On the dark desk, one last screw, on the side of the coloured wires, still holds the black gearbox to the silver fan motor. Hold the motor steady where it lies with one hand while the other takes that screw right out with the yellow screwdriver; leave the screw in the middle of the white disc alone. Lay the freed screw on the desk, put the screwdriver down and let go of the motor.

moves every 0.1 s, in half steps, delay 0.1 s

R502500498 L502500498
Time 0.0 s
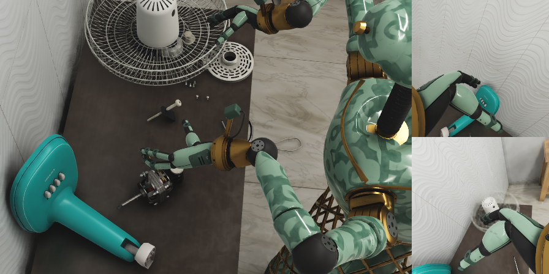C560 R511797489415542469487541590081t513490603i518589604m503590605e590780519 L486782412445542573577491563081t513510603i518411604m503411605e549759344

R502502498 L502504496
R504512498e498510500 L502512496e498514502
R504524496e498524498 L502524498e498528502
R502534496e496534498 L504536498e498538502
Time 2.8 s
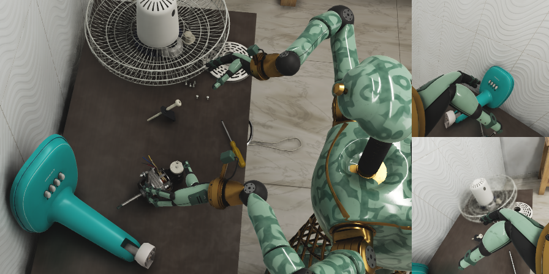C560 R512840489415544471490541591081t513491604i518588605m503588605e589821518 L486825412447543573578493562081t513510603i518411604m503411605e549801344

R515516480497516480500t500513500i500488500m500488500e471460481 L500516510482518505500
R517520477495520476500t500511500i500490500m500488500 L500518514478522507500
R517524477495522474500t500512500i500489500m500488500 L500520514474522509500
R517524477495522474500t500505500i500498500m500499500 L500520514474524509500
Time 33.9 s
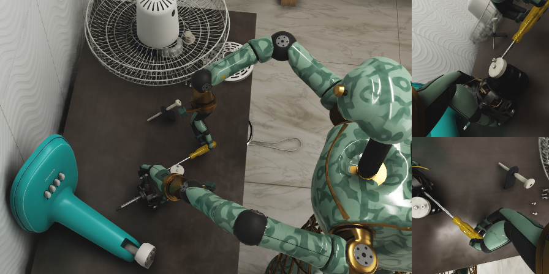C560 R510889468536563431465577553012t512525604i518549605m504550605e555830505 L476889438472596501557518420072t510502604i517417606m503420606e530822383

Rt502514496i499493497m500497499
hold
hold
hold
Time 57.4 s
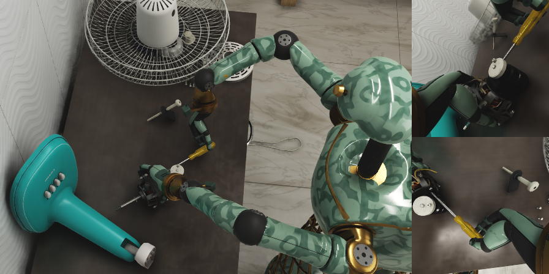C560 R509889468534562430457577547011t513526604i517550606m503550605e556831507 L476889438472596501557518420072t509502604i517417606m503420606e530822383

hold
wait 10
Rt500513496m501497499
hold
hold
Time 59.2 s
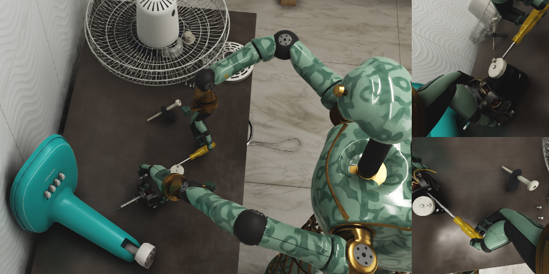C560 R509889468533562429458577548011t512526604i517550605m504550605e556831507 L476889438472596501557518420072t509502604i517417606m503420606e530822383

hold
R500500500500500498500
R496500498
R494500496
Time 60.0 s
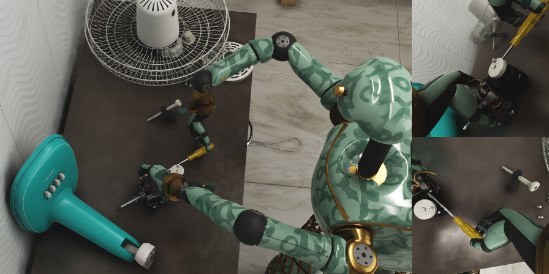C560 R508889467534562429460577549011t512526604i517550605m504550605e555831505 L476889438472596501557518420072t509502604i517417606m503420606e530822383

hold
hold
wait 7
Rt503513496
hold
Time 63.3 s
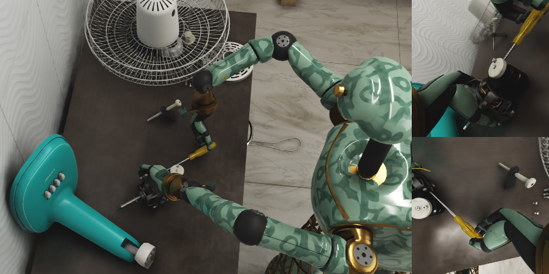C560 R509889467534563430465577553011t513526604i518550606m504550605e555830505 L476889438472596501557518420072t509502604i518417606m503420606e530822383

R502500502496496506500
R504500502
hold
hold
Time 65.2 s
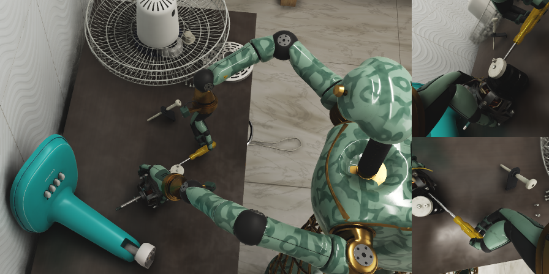C560 R510889468535563430461577550011t513526604i518550605m504550604e556830506 L476889438472596501557518420072t509502604i518417606m503420606e530822383

R494502496
R494500496
R496500498
hold
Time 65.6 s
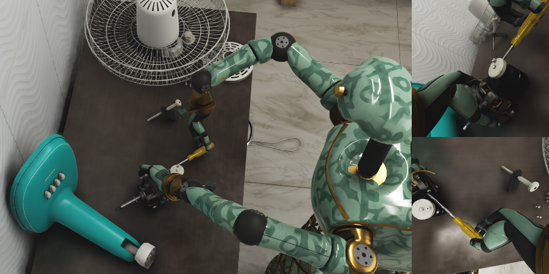C560 R508889467535563430461577550011t512526604i518550605m504550604e554831505 L476889438472596501557518420072t509502604i517417606m503420606e530822383

hold
hold
hold
hold
hold
hold
Rt503513496
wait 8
R506500504
R512500506500502500500t504513496m500497499
R510500504502504496500
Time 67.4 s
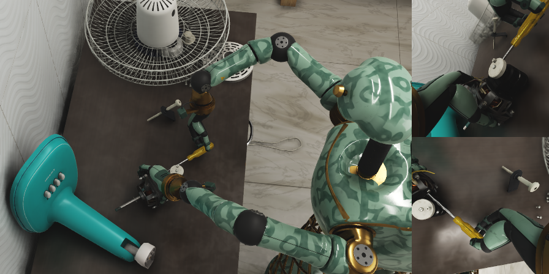C560 R508889467535563430461577550011t513526604i518550605m504550604e555831505 L475889438472596501557518420072t509502604i517417606m503420606e530822383

R506500502502506494500
R504500500502506496500
hold
hold
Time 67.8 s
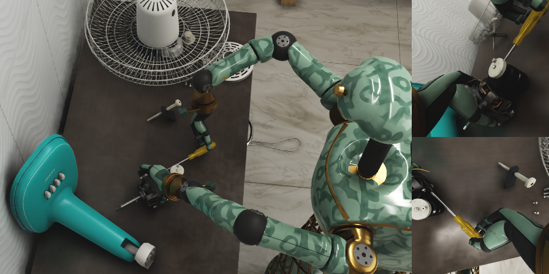C560 R509889468534563430466578553011t514526604i518550605m504550604e555830505 L476889438472596501557518420072t509502604i517417606m503420606e530822383

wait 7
Rt501513496i499491497
hold
hold
R502500500500498502500
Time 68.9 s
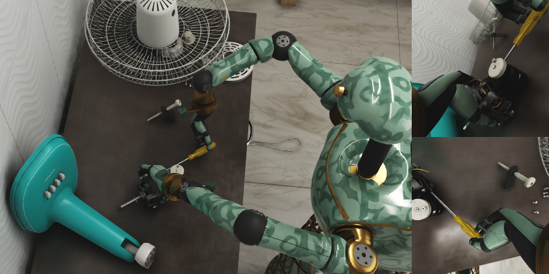C560 R509889467533563430466577553011t514526604i518550605m504550604e555830505 L476889438472596501557518420072t509502604i518417606m503420606e530822383

R502500502496496506500
R504500502494492510500
R504500502496494508500
hold
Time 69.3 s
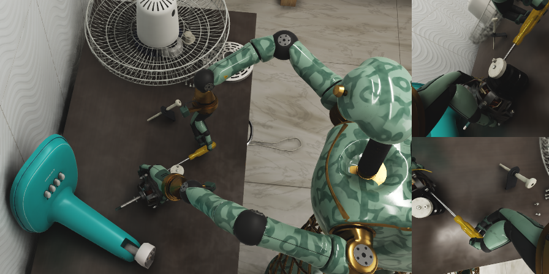C560 R509889467533563429462577551011t514526604i518550605m504550605e556831507 L476889438472596501557518420072t509502604i518417606m503420606e530822383

hold
hold
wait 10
R500502500500502500500
R498502498t500513496
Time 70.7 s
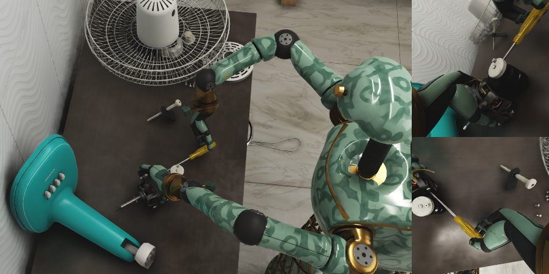C560 R510889468533563429460577549011t514526604i518550605m504550605e557831507 L476889438472596501557518420072t509502604i518417606m503420606e530822383

R496500496
R496500496
R496500496
hold
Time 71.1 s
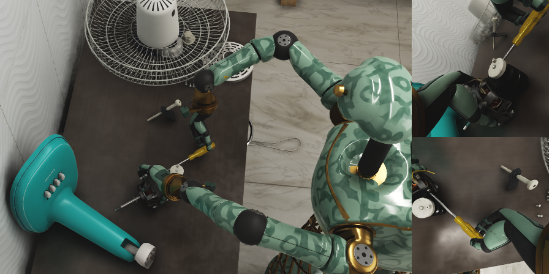C560 R509889467533563429460577550011t512526604i518550605m504550605e556831506 L475889438472596501557518420072t509502604i517417606m503420606e530822383

hold
hold
hold
hold
Rt503513496
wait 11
R500500502
hold
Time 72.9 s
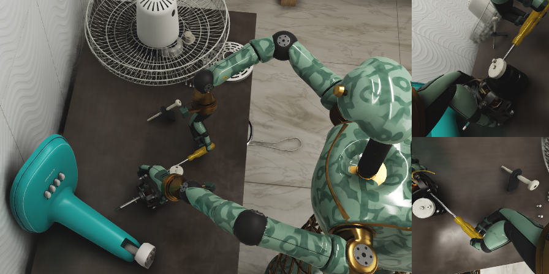C560 R508889467533563429460577550011t512526604i518550605m504550605e556831506 L475889438472596501557518420072t509502604i517417606m503420606e530822383

R502500502
R504500502
R504502504
hold
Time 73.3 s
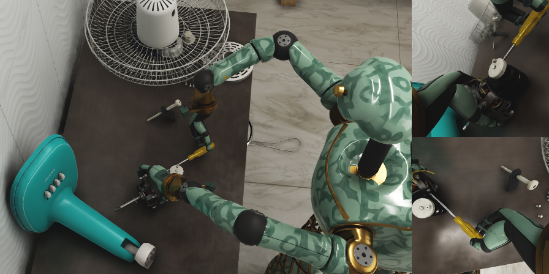C560 R509889467533563429460577550011t512526604i518550605m504550605e556831506 L475889438472596501557518420072t509502604i517417606m503420606e530822383

hold
hold
Rt503513496m500498499
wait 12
R502500502
hold
R502502502
hold
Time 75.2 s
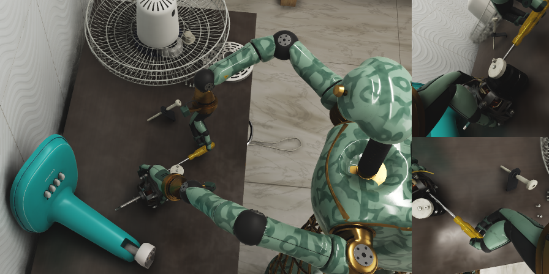C560 R509889468532563429460577550011t513526604i518550605m504550605e556831506 L476889438472596501557518420072t509502604i517417606m503420606e530822383

hold
R500500502
hold
hold
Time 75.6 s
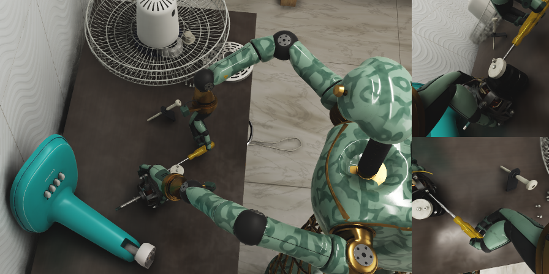C560 R509890468532563429460577550011t513526604i518550605m504550605e556831506 L476889438472596501557518420072t509502604i517417606m503420606e530822383

hold
hold
hold
hold
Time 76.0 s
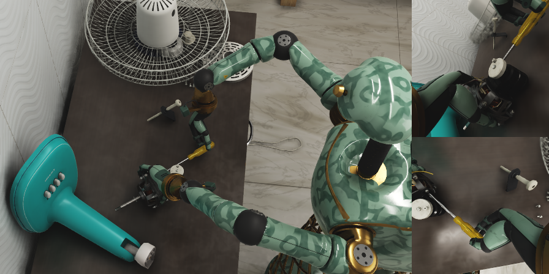C560 R509890468532563429460577550012t513526604i518550605m504550605e556831506 L476889438472596501557518420072t509502604i517417606m503420606e530822383

hold
hold
hold
hold
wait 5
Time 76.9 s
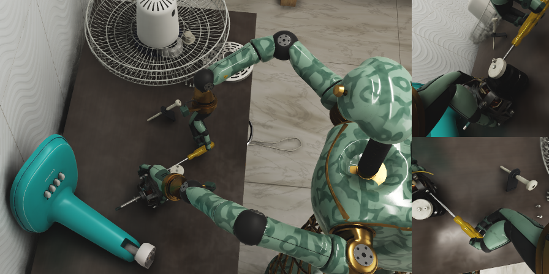C560 R508890468532563429460577550011t513526604i518550605m504550605e556831506 L476889438472596501557518420072t509502604i518417606m503420606e530822383

hold
R500500498
R498500498
R498500498
R498500498
R498500498
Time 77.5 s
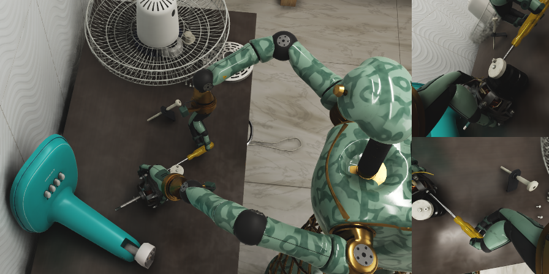C560 R508890467533563429460577550011t513526604i518550605m503550605e555831506 L475889438472596501557518420072t509502604i517417606m503420606e530822383

hold
hold
hold
hold
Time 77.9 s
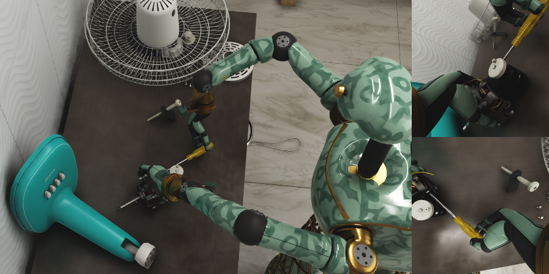C560 R508890467533563429460577550011t513526604i518550605m503550605e555831506 L475889438472596501557518420072t509502604i517417606m503420606e530822383

hold
hold
hold
hold
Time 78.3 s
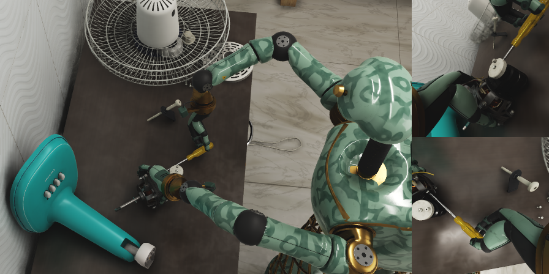C560 R508890467533563429460577550012t513526604i518550606m503550605e555831506 L475889438472596501557518420072t509502604i517417606m503420606e530822383

hold
hold
hold
hold
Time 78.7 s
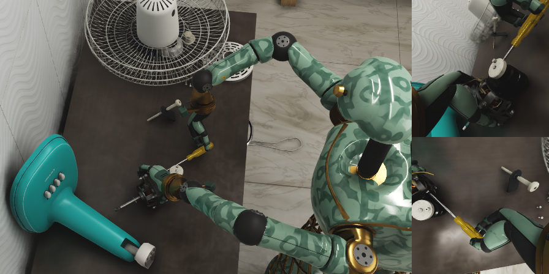C560 R508890467533563429460577550012t513526604i518550606m503550605e555831506 L475889438472596501557518420072t509502604i517417606m503420606e530822383

hold
hold
hold
R500502500490500496500
R498502500482500489500
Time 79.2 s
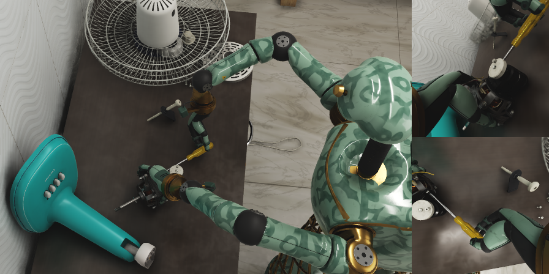C560 R508890467533562429461578549012t513526604i518550606m503551605e555831506 L475889438472596501557518420072t509502604i517417606m503420606e530822383

R498502500480500487500
R498502498480500487500
R500504500480500487500
R500502500482498489500
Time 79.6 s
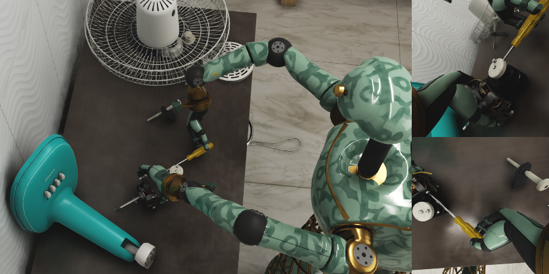C560 R507890467538547421469588537011t512526604i518550605m503550605e553835504 L475889438472596501557518420072t509502604i517417606m503420606e530822383

R500500498488498494500
hold
hold
hold
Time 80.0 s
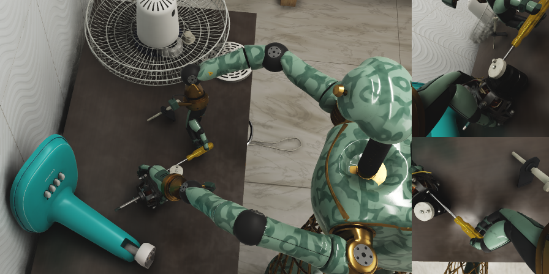C560 R507890467541540418472591531011t513526604i518550605m503550604e551838502 L475889438472596501557518420072t509502604i517417606m503420606e530822383

hold
hold
hold
hold
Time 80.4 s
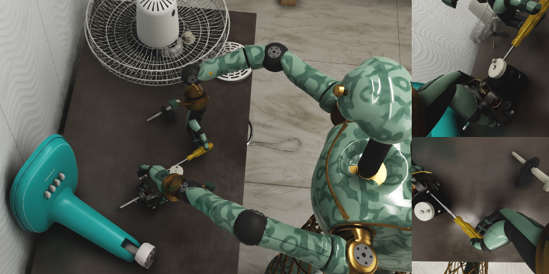C560 R507890467541540418472591531011t513526604i518550605m503550604e551838502 L475889438472596501557518420072t509502604i517417606m503420606e530822383

hold
hold
hold
hold
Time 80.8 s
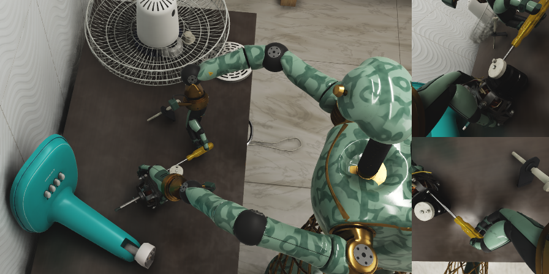C560 R507890467541540418472591531011t513526604i518550605m503550604e551838502 L475889438472596501557518420072t509502604i517417606m503420606e530822383

hold
hold
hold
hold
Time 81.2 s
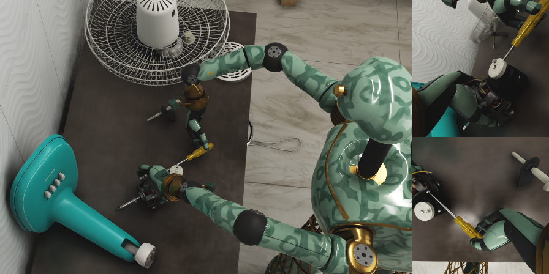C560 R507890467541540418472591531011t513526604i518550605m503550604e551838502 L475889438472596501557518420072t509502604i517417606m503420606e530822383

hold
hold
hold
hold
